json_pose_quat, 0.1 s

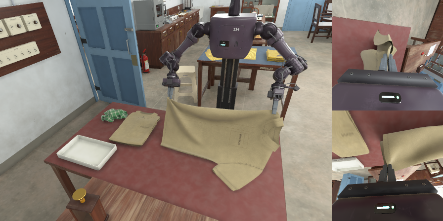R 525 -302 290, 60 7 -80, -4 100 6, 2. L 526 311 290, 60 0 -80, 80 0 60, 3. Base. Camera 1562 144 932, -76 -35 -55, -38 92 -7
{"right": {"position": [0.525, -0.302, 0.290], "rotation": [0.315, -0.009, 0.948, 0.032], "gripper": 0.002}, "left": {"position": [0.526, 0.311, 0.290], "rotation": [0.224, 0.671, 0.671, 0.222], "gripper": 0.003}, "base": [0.000, 0.000, 0.000]}

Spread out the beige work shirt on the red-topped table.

{"right": {"position": [0.523, -0.302, 0.318], "rotation": [0.352, -0.011, 0.936, 0.030], "gripper": 0.000}, "left": {"position": [0.524, 0.312, 0.318], "rotation": [0.249, 0.662, 0.661, 0.249], "gripper": 0.002}}
